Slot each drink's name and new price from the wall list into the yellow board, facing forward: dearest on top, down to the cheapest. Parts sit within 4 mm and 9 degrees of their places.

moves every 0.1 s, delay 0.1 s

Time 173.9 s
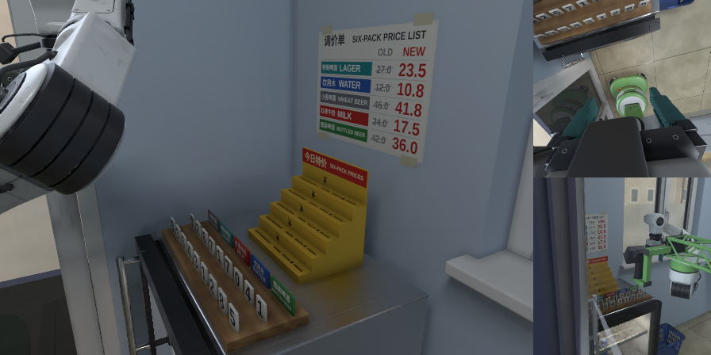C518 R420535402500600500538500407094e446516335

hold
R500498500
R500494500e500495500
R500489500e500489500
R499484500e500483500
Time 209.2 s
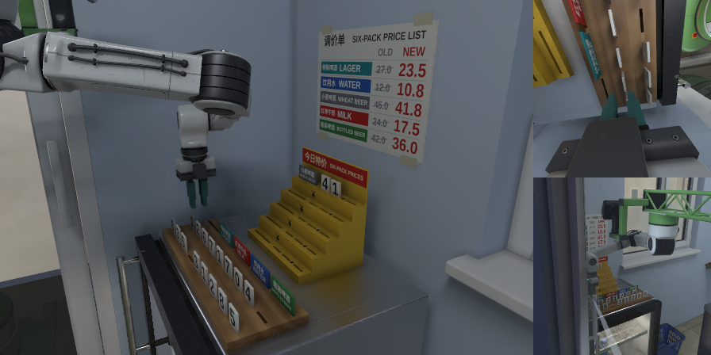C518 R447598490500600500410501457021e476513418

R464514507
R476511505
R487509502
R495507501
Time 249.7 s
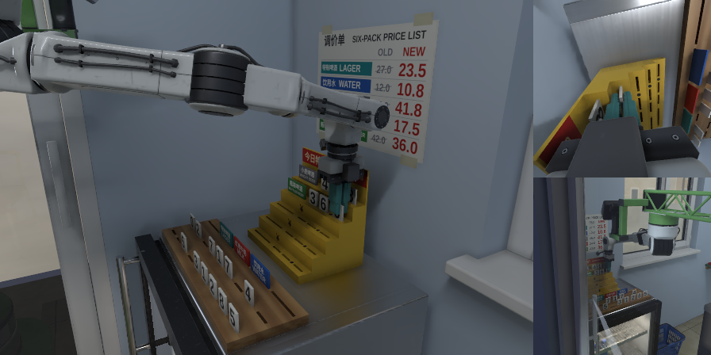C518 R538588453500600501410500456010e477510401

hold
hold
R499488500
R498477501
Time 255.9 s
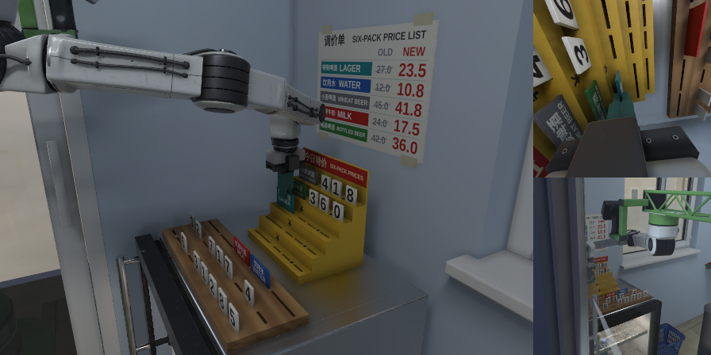C518 R509593491500600500410500456004e476512419

R500506500
R499505500
R499505500
hold
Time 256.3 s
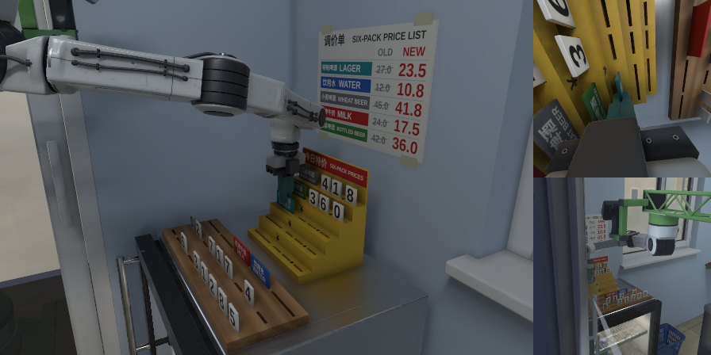C518 R509596491500600500410500456004e475513420

R500501500
hold
hold
R500501500500500500514
R500501500500500500506
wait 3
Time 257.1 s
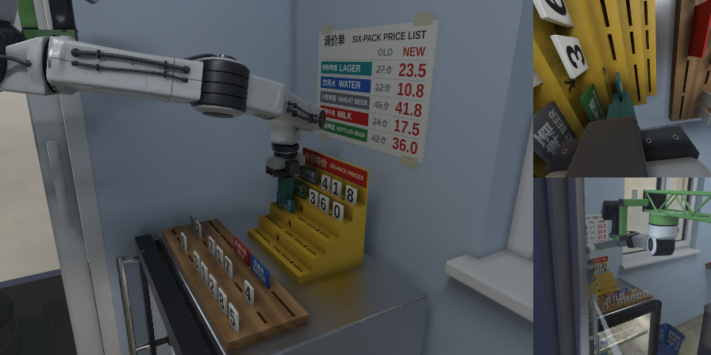C518 R509596491500600500410500456004e475514420

hold
hold
hold
hold
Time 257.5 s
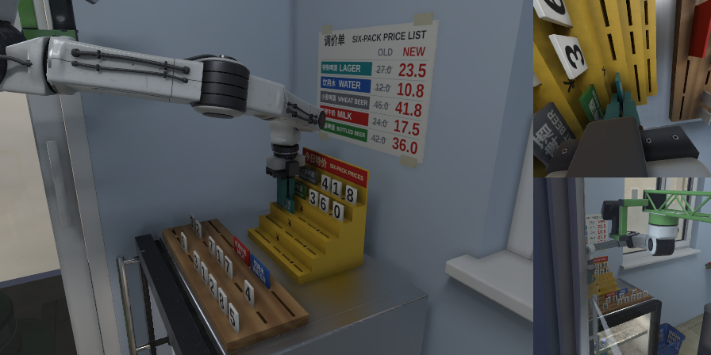C518 R509597491500600500410500456010e475514420

hold
R500487500
R498477500
R489476498
R478484497
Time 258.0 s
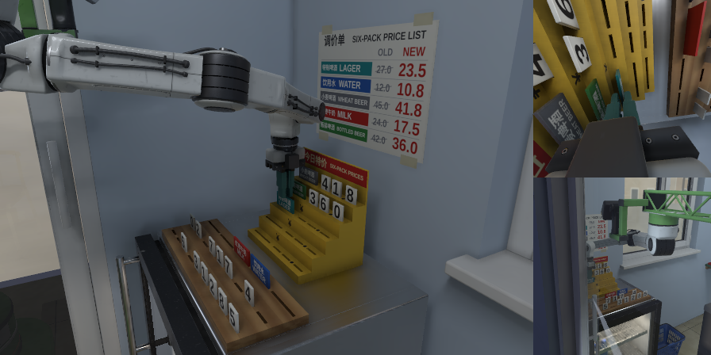C518 R509591491500600500410500456010e476511419

R465494497
R455503497500500501511
R450509496
R450512496500500500500
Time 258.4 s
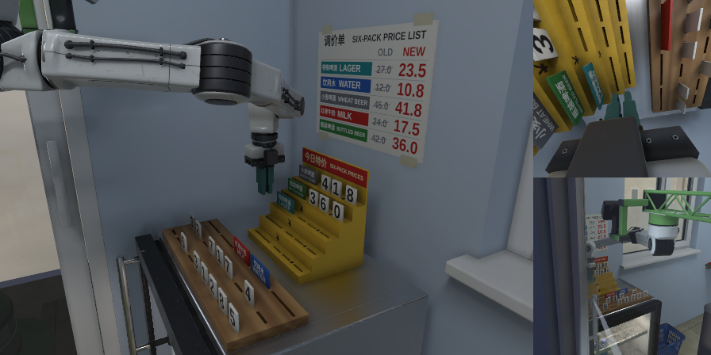C518 R495589491500600500410500456010e477507414

R450514496
R450516496e499510499
R451516495
R452517496
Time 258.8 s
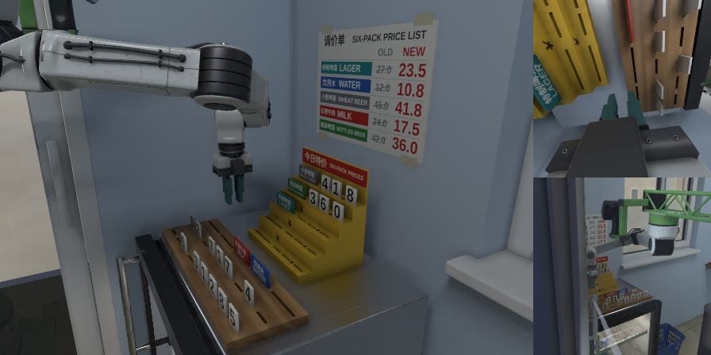C518 R471596489501600500410500456021e477509411

R454516496
R458516497
R469513497
R479510498
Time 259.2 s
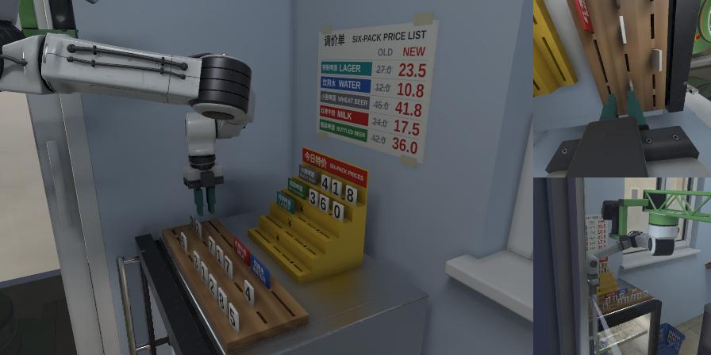C518 R453603487500600500410500456021e476513414

R489509499
R495507500
hold
R500501500
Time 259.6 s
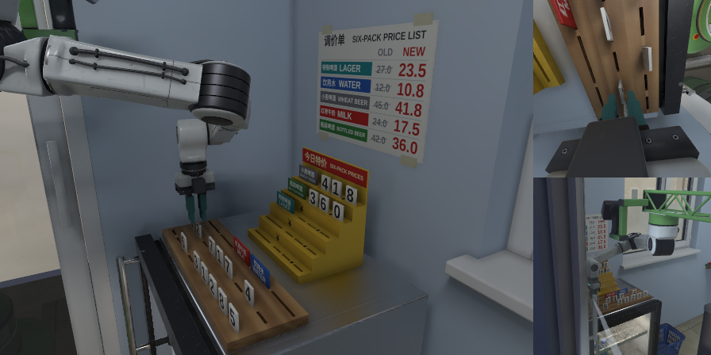C518 R449606487500600500410500456021e476516416

hold
hold
hold
R501511500
R501522500500500500479
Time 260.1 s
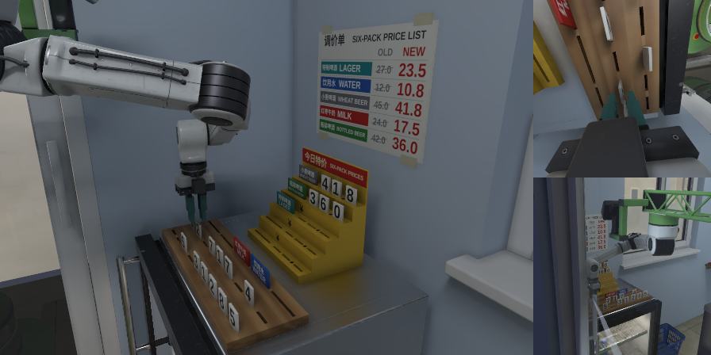C518 R449606487500600500410500456021e476516416

R500519500
R500509500
hold
hold
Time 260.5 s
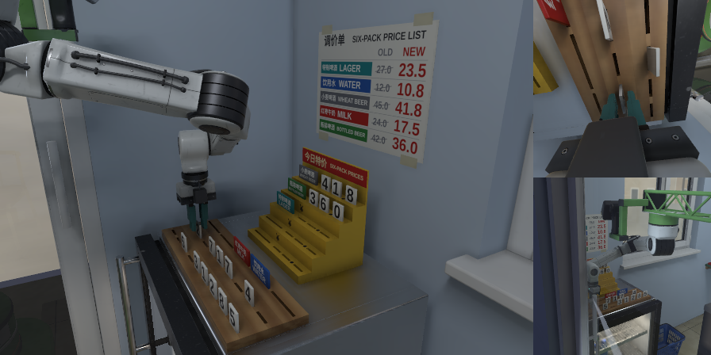C518 R449613487500600500410500456021e475520417

hold
hold
hold
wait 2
R500491499
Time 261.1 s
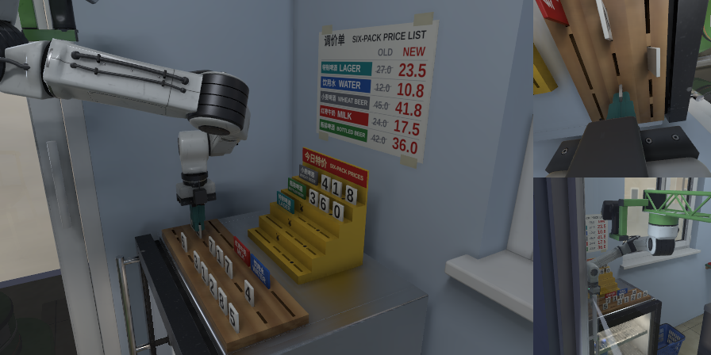C518 R449613487500600500410500456004e475521417

R503482499
R515475497
R529473494
R541473492
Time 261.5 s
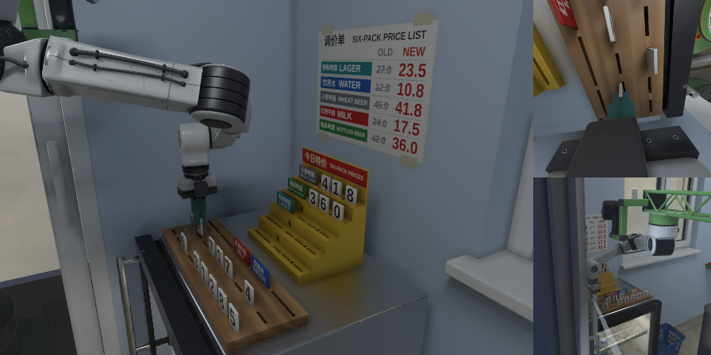C518 R452607487500600500410500456004e476516415

R547473491
R549474490
R549475490
R549475490
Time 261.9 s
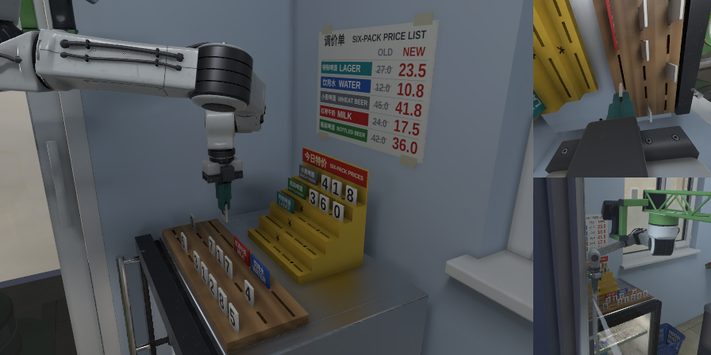C518 R471596483500600500410500456004e477508406

R550475490
R550475490
R550477490
R551481490
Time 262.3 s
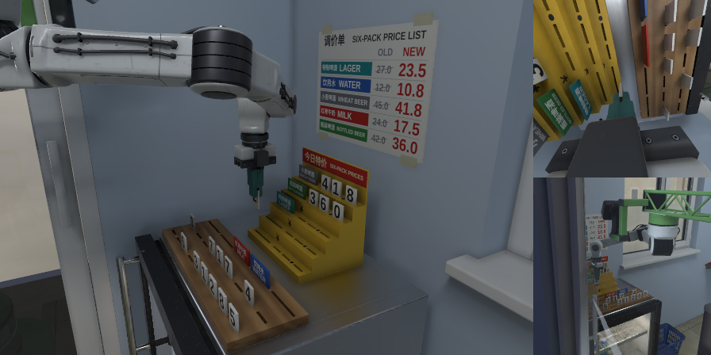C518 R492585478500600500410500456004e478503401

R551489489
R544504491
R534518493
R521525496
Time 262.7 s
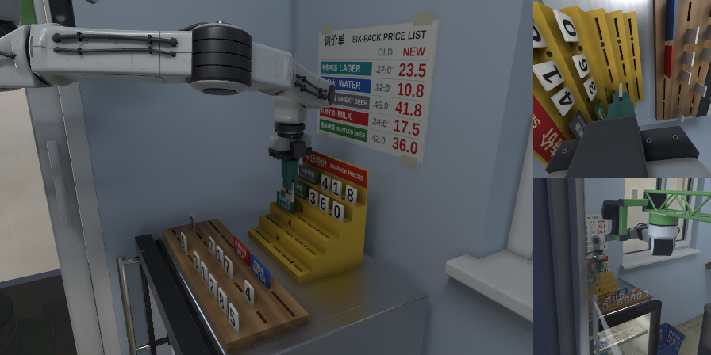C518 R513581474499600500410499456004e478503402

R510524498
R502518500
R500511500
hold
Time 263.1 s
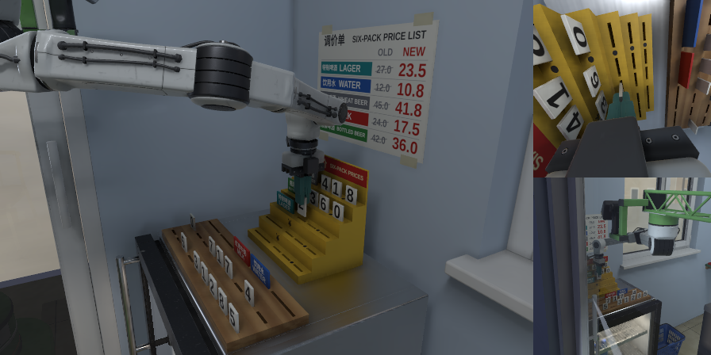C518 R518590473500600500410500456004e477509405

R499501500
hold
hold
R500500500
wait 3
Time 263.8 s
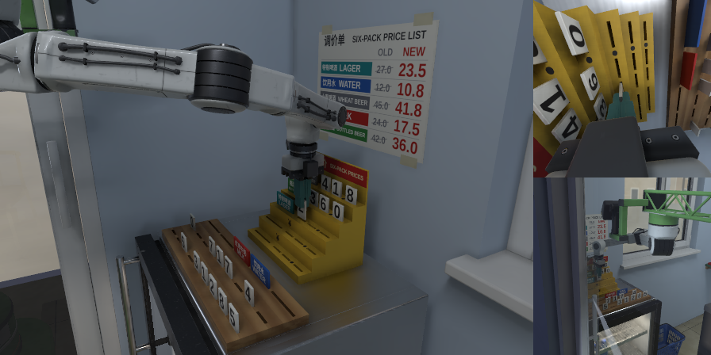C518 R518592473500600500410500456004e477510405

R500500499
R500502499501500500500
R500503499
R500504500
R500505500
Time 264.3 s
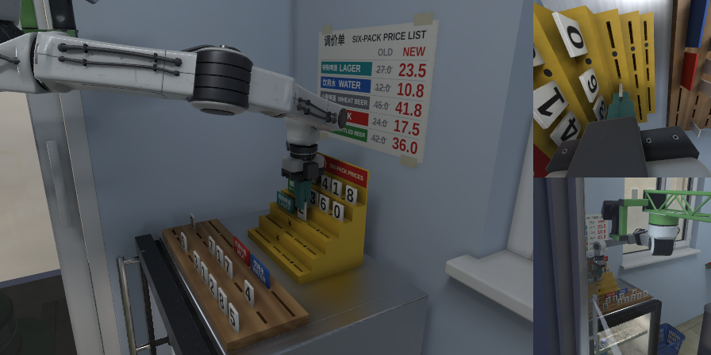C518 R519593472500600501410500456004e477510405

R499506500
R500506500
R500505500
R500505500
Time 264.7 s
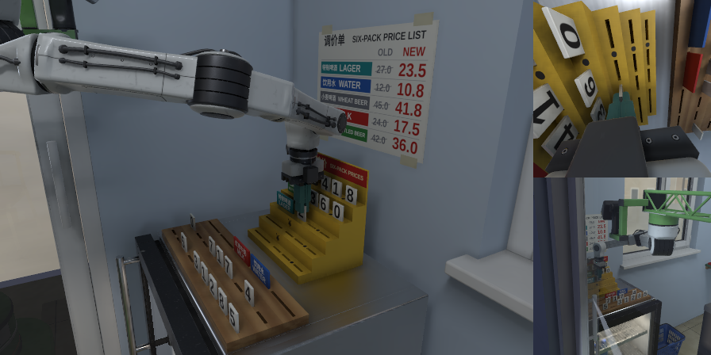C518 R518595472500600501410500456004e477512405

hold
hold
hold
R500500500500500501515
R500500500500500501506
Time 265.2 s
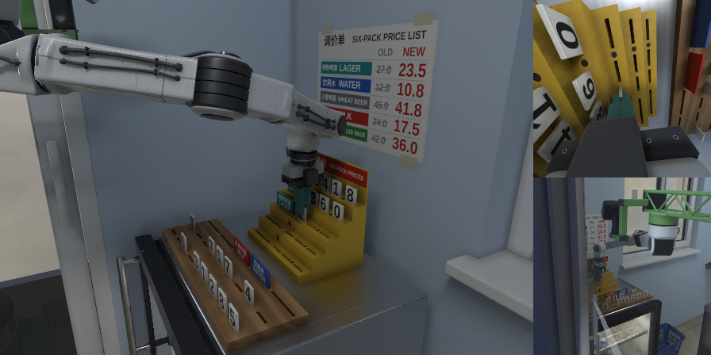C518 R519596472500600501410500456004e477513406

hold
hold
hold
hold
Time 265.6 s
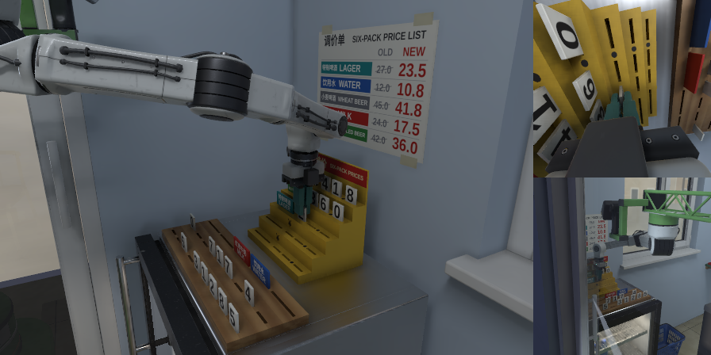C518 R519597472499600501410500456010e477513406

hold
hold
R499488500
R498477499
R489476494
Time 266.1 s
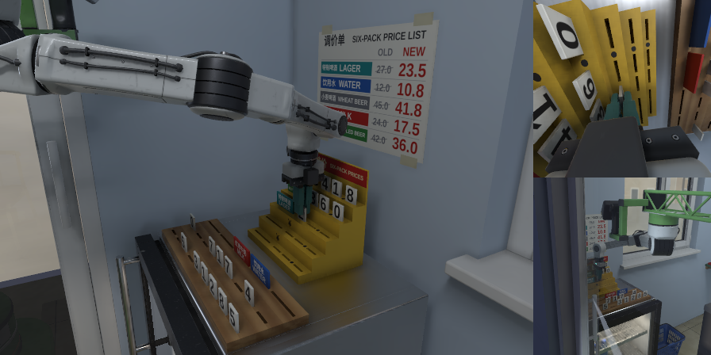C518 R518596472499600501410500456010e477512405

R478484489
R465496483
R455506479500500500511
R450511476e495500464
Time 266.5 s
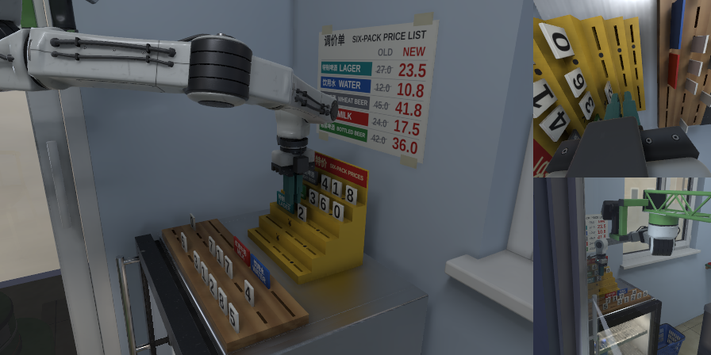C518 R510588468500600501410500456010e477506396

R449513476e494503468
R449514476e494502473
R450514477499500500500e494502476
R450514476
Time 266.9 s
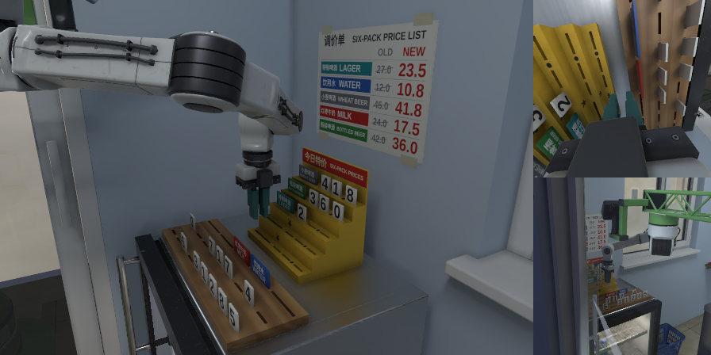C518 R488594459500600501410500456020e474506382

R450515477
R451515477
R454515478
R464513483
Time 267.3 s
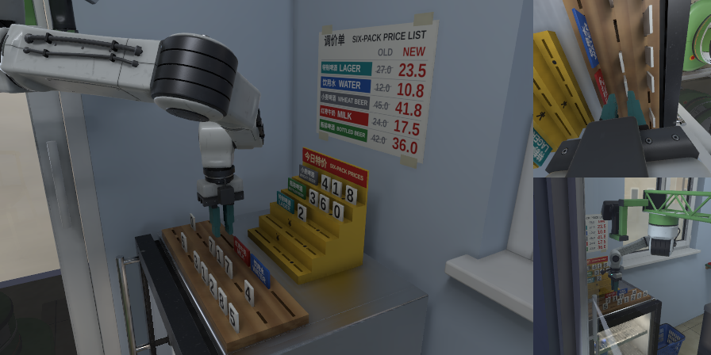C518 R467600449501600500410501456021e472508374

R475511488
R486509494
R493507497
R498504499
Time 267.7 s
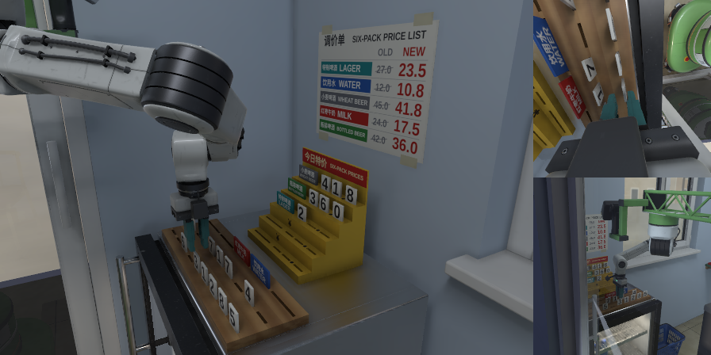C518 R455605444500600500410500456021e470511371

hold
hold
R500512500
R500522500500500500479
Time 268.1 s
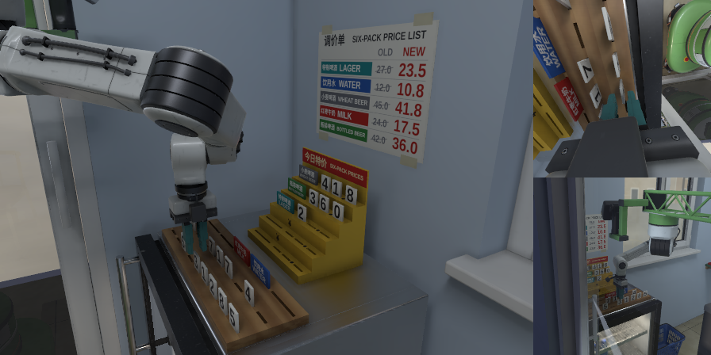C518 R455606443500600500410500456021e470512371

R499519500
R499509500
R499503500
hold
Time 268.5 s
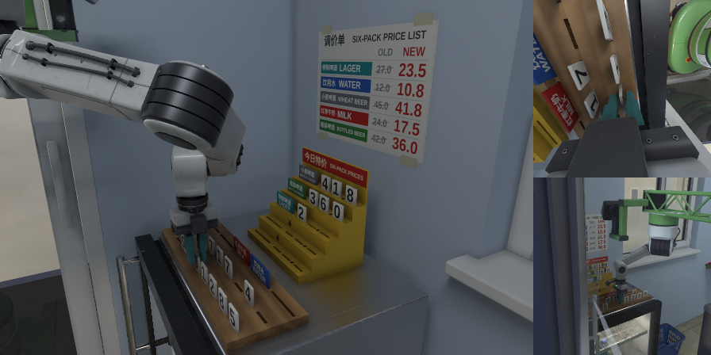C518 R455613443500600500410500456013e470516372

hold
hold
R500491500
R501481500
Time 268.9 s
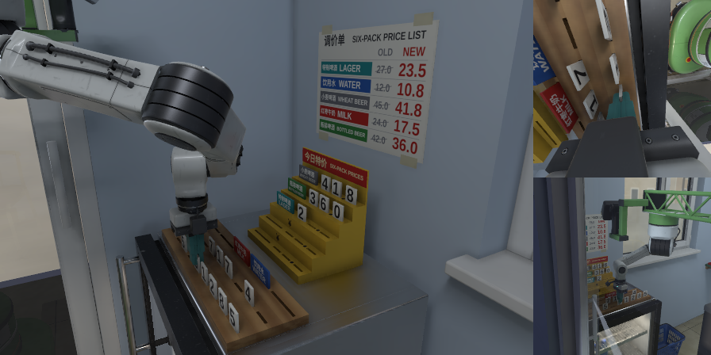C518 R455614443500600500410500456004e470516372

R506471502e501483495
R513466504
R525466507
R537471510
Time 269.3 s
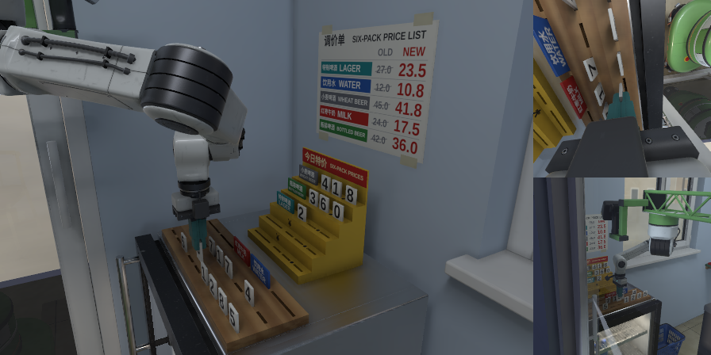C518 R457603444500600500410500456004e470509370

R545478513
R548485514
R549489514
R549491515
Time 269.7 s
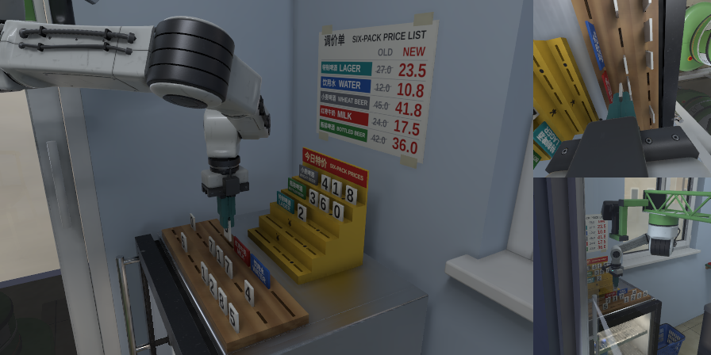C518 R475593449500600500410500456004e472503373

R549493515
R550493515
R550493514
R549493514
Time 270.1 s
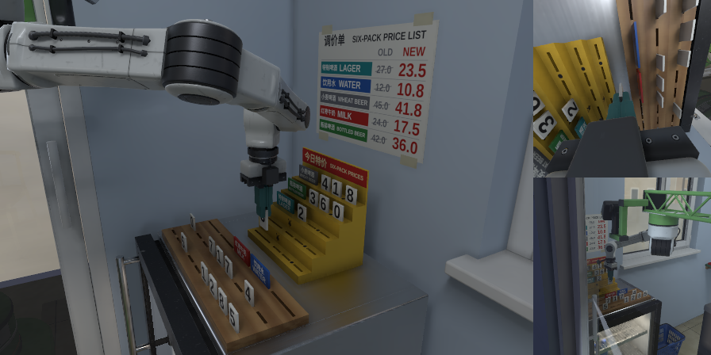C518 R494590454500600500410500456004e474503381

R547495514
R544496512
R534498509
R523500506
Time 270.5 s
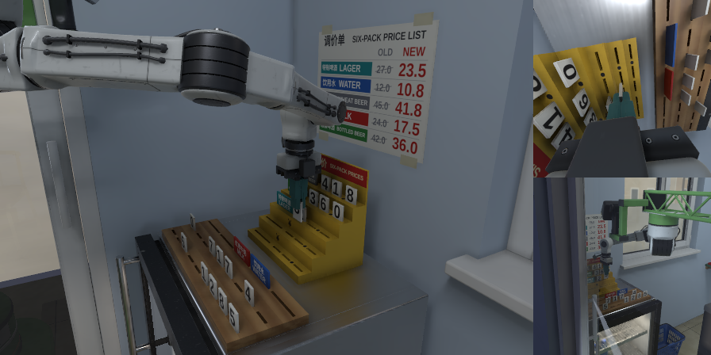C518 R517587460499600500410499456004e477505393

R512503504
R505505502
R501504500
hold
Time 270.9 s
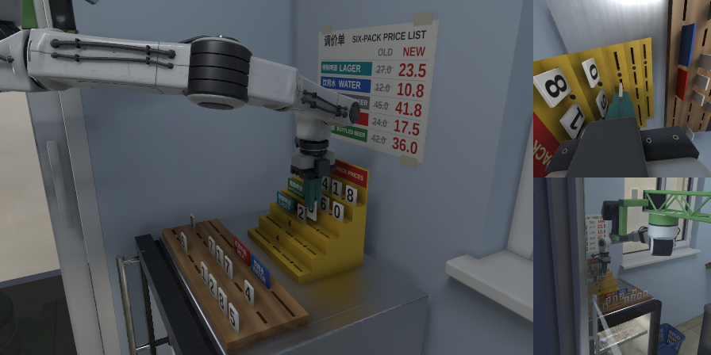C518 R523588462500600500410500456004e477507398

hold
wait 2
R500500500
R500502500501500501500
R499504500
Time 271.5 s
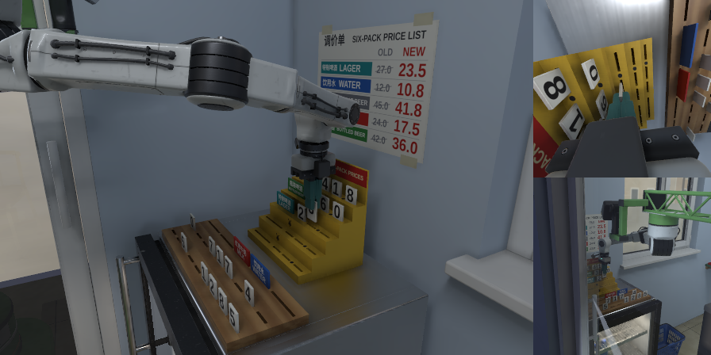C518 R524589462500600500410500456004e477508398

R499505499
R500505499
R500505500
R500505501
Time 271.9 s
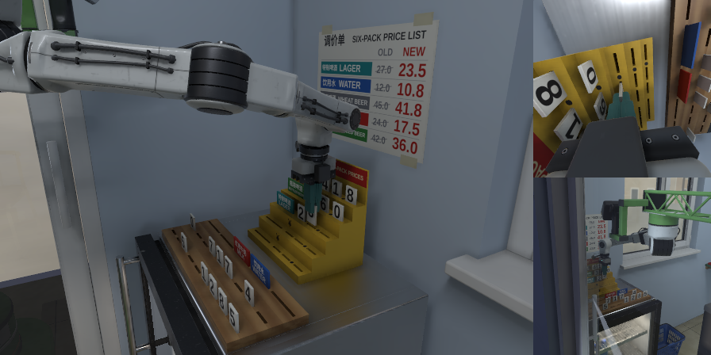C518 R523591462499600501410500456004e477509398

R500505500
R500505500
R500506500
R500506500
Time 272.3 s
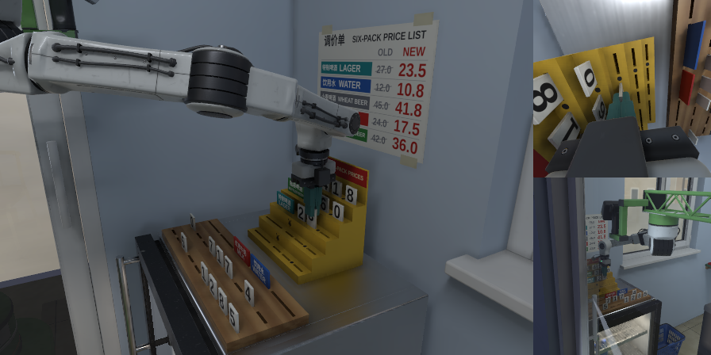C518 R523594462499600501410500456004e477511398

R499505500
R499505500
R500505500
hold
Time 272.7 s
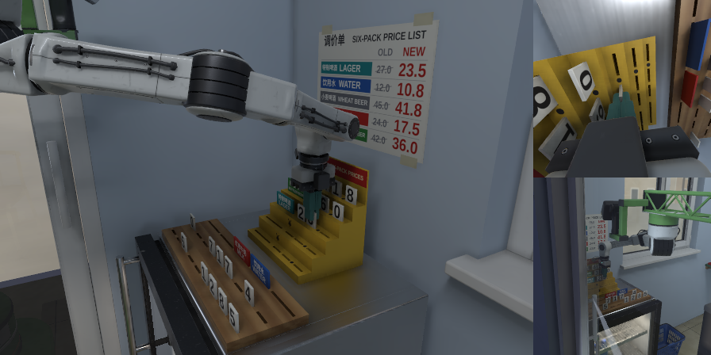C518 R523596462499600501410500456004e477512399

hold
hold
R500500499501500500514
R500500499501500500506
hold
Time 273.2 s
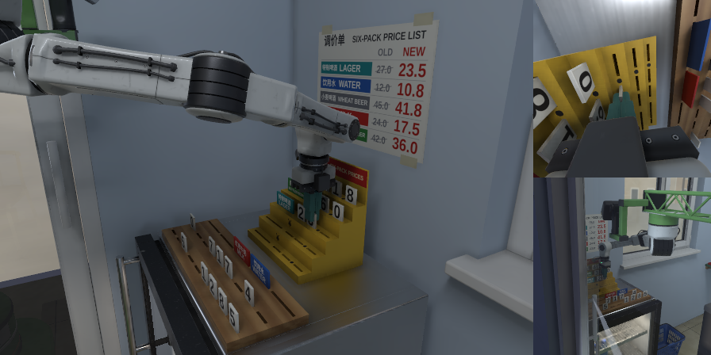C518 R523596462499600501410500456004e477513399

hold
hold
R500500501
hold
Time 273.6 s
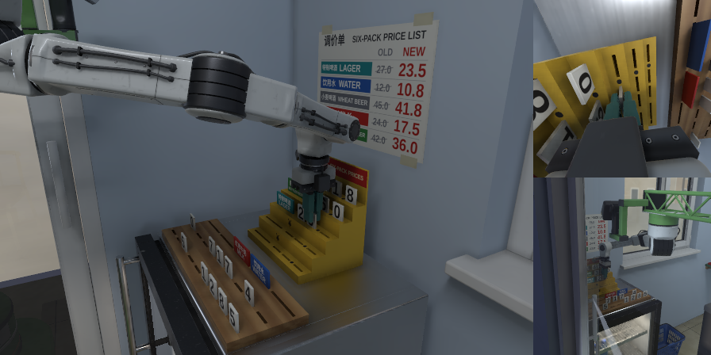C518 R523597462499600502410500456010e476513398

hold
R500498500
R500488500
R498477500
R488474501
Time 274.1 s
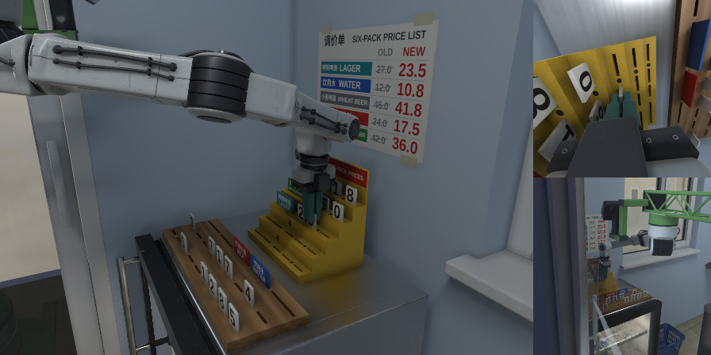C518 R523595462499600502410500456010e477512398

R475480502
R461490502
R450500503499500500511
R445508503
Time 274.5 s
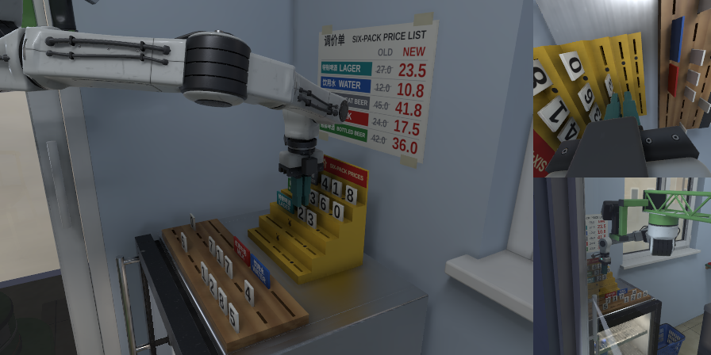C518 R514587463500600502410500456010e477505392

R444512504
R445513503e499504495
R445513504e499507497
R445513503
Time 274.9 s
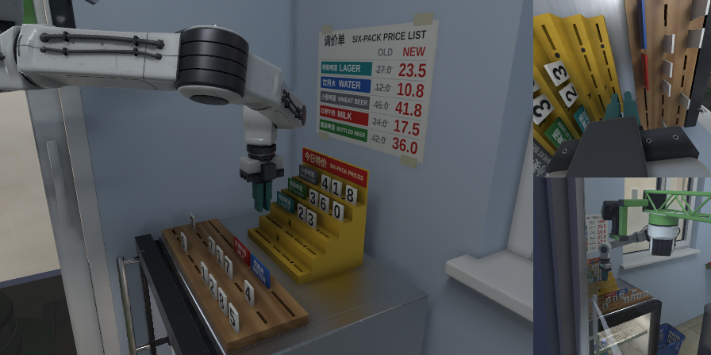C518 R493591465500600501410500456010e476504388

R445514503499500500500
R445514504
R446514504
R447514503
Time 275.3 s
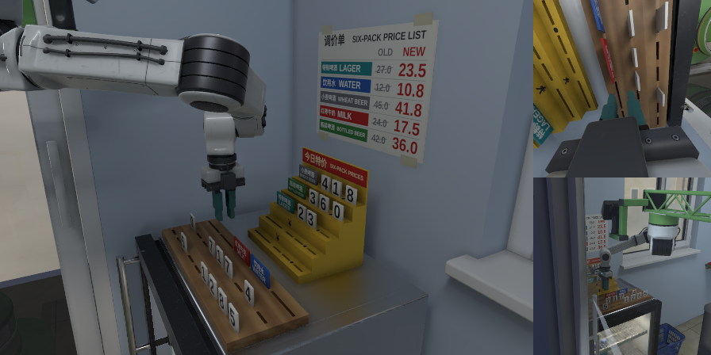C518 R467597467500600500410500456021e476507391

R449514503
R460512503
R473510502
R485509501
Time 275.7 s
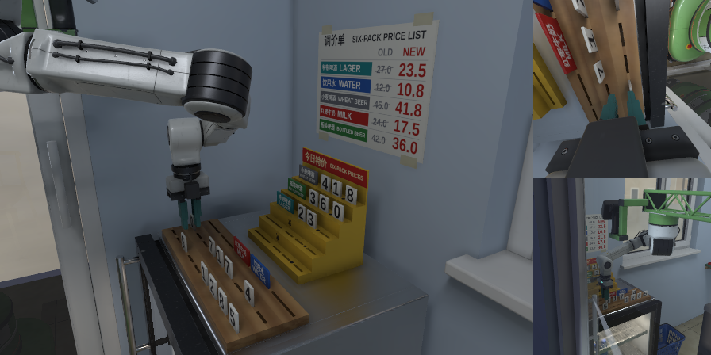C518 R447603468500600500410500456021e477512398

R493508500
hold
hold
hold
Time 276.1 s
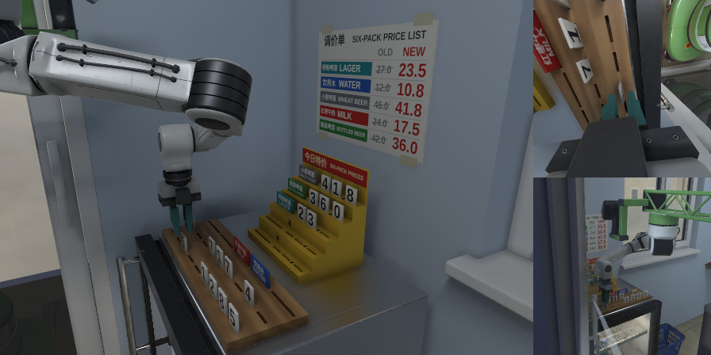C518 R442606468500600500410500456021e476515401

R500512501
R500523501500500500479
R499519500
R500509500
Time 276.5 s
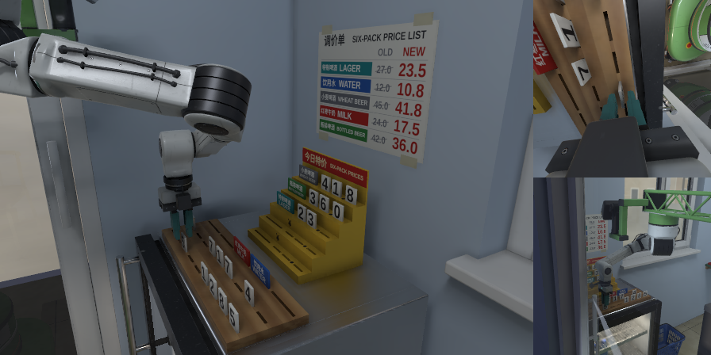C518 R442611469500600500410500456021e476518401

hold
hold
hold
hold
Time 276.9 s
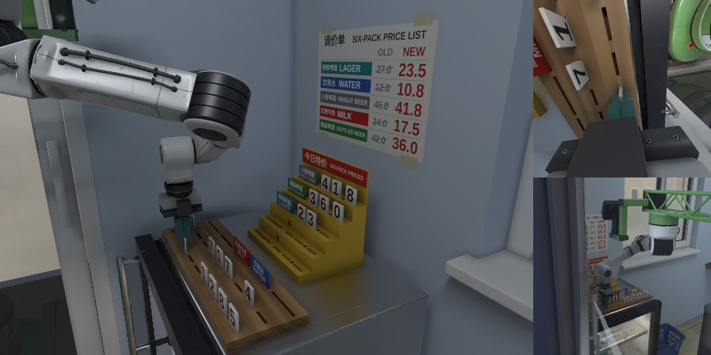C518 R442614469500600500410500456004e475520402

R500491499
R501481499
R510472498e503483490
R521467496
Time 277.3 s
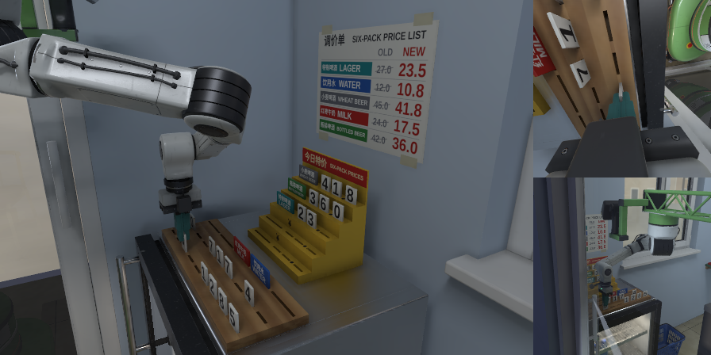C518 R443610468500600500410500456004e476517401

R534468493
R544472491
R550478490
R552481489
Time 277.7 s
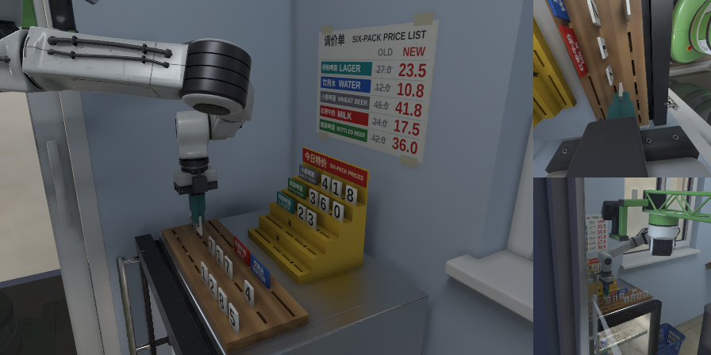C518 R456597466500600500410500456004e476507392

R552483489
R553485489
R553487489
R553487489
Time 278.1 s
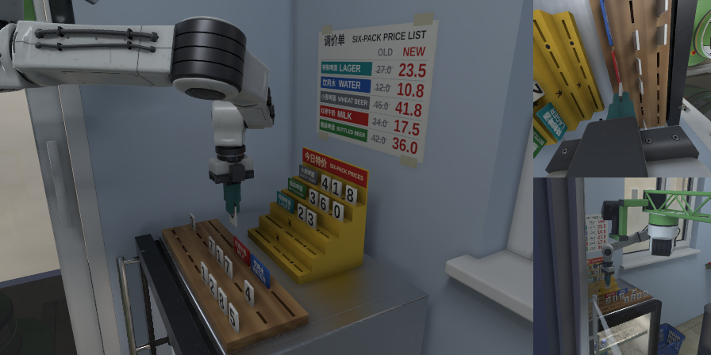C518 R478590461500600500410500456004e475501384

R553487489
R553486489
R553486489
R552487489
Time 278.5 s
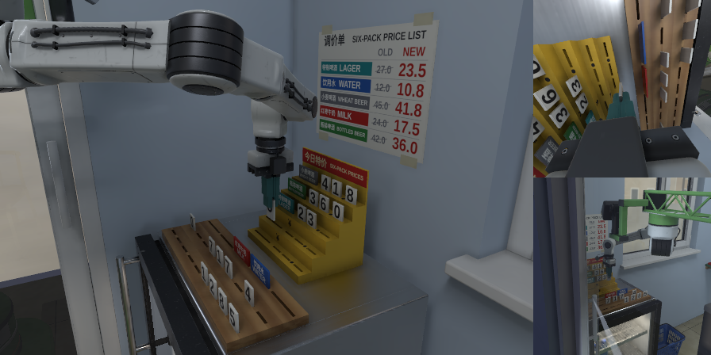C518 R501584456499600500410500456004e475500382

R551489490
R546492491
R536506493
R525521495
